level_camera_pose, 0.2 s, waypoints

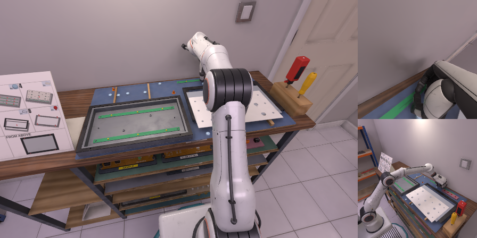R 167 528 842, -4 100 7, 77 -1 64, 0, tips 24 55 155, 27 76 157, 9 62 97, -14 58 86, -30 57 78. Base. Head -11 46. Camera 538, 0 72 70, 100 0 0
R542632460496600507577499564000t500500500i500500500m500500500r500500500l500500500 B500500500 E500500

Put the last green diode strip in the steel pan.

R536632459496600506577499564001t501503499i500498499r499500500
